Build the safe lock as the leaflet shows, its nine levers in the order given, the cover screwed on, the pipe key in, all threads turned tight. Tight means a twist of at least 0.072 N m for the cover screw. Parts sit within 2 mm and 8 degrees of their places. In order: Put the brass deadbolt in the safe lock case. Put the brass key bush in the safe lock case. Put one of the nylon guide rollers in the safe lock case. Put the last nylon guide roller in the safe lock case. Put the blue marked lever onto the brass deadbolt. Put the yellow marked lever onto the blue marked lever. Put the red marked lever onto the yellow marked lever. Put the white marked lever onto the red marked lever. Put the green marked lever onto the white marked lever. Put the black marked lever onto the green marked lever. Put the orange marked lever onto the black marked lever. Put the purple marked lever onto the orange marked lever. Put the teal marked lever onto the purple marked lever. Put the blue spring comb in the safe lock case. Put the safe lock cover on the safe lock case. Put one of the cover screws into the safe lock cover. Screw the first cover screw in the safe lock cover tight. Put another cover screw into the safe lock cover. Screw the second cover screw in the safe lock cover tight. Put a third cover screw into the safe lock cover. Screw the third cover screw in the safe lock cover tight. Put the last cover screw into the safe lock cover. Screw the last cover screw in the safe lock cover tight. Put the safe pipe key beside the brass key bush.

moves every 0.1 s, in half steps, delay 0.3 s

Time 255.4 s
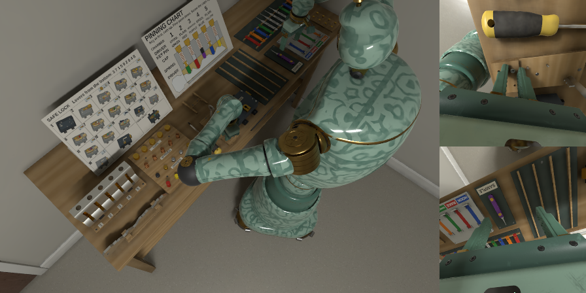C563 R584726489500600500425500434083e654660502 L516767395500600499451501587018e487701330

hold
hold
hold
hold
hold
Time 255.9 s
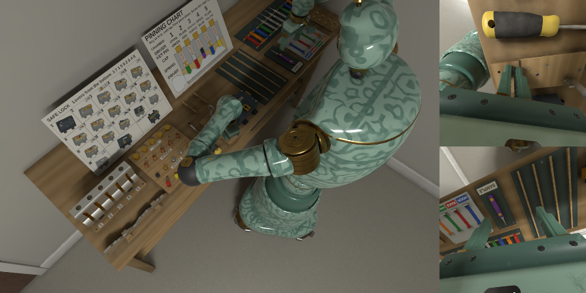C563 R584726489500600500425500434083e654660502 L516767394500600499451501587008e487701329

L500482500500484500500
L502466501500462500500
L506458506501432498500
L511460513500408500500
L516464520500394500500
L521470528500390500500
